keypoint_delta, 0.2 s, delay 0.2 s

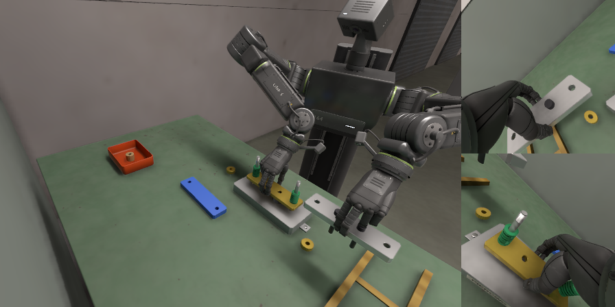R 153 457 541, 1 100 0, -74 0 -67, 43, tips 13 11 105, 20 67 105, 5 67 105, -9 36 47, -18 35 43. L 258 359 331, 0 100 0, 75 0 66, 43, tips 13 -11 105, 20 -67 105, 6 -67 105, -8 -36 47, -18 -35 42. Camera 1368, 4 54 84, 100 -7 0

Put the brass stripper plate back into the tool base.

R500506501490500490512500510t502533491i499482496m500483495r500500500l500500500 L500497501490499491512499511t502465489i499518497m499517494r500500500l500500500
